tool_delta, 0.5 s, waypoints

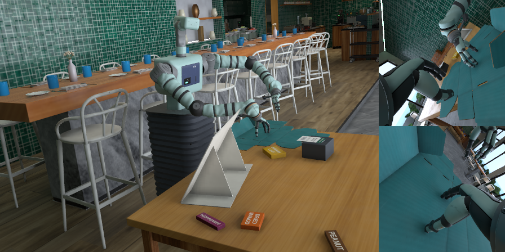R 352 628 2019, 1 100 0, 76 0 65, 76, tips 12 -3 105, 17 81 106, 4 90 105. L 478 533 2159, 7 85 -52, 22 49 84, 35, tips 13 -15 104, 18 -63 105, 4 -63 105. Base. Camera 642, -3 26 96, 100 10 0

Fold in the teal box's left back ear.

R500497513503500500485t501511501i500494501m499495502 L445537560496482495501t500500500i500500500m500500500 B500500500
